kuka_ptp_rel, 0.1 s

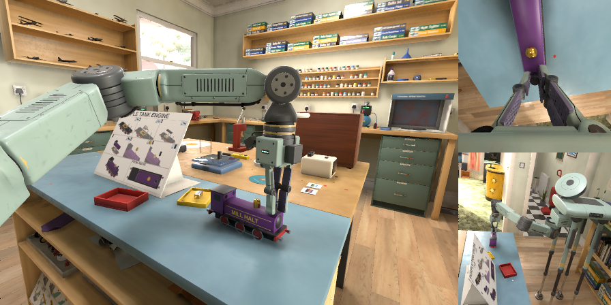R joints -38 112 85 101 67 90 -144, 695 -134 88, 0 0 -100, 98 -19 0, 14. Torso joints 538. Base. Camera 258 -315 294, 80 56 -20, 57 -82 2

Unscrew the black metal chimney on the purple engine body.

GRIP(23.8)
